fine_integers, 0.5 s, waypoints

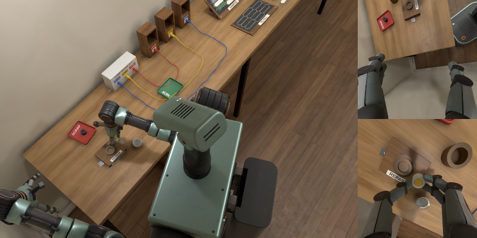R 521 -259 81, 12 4 -99, 22 -97 -1, 20, tips 0 -18 146, 12 20 147, -12 18 147. L 615 99 252, 3 -43 -90, -77 57 -30, 126, tips 0 75 145, 12 -74 147, -12 -74 147. Base. Camera -25 295 1368, 19 -49 -85, -96 -28 -5
52127,-25936,8098,-30887,-3476,-1883,1950,0,-1803,14567,1152,1959,14658,-1151,1756,14670,61536,9894,25231,12397,-26385,6190,12610,0,7515,14544,1152,-7409,14653,-1152,-7409,14653,0,0,0

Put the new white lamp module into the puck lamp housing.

53823,-21455,6291,-30665,-5351,-2289,452,0,-853,14231,1152,1301,14420,-1151,1049,14463,61530,9908,25231,12393,-26389,6206,12610,0,7516,14543,1151,-7410,14652,-1152,-7410,14652,-1,-4,1
